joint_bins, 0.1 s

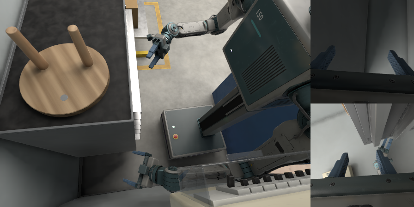R joints -19 32 129 -83 37 41, 436 -180 656, 60 80 -4, -21 10 -97, 57. L joints -3 15 108 36 -55 -25, 577 249 483, 73 -35 -59, 43 90 0, 110. Torso joints 828. Camera 548 277 1251, -15 -38 -91, -98 16 10

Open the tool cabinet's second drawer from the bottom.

122 122 118 141 127 126 133 128 128 128 128 128 128 255 128
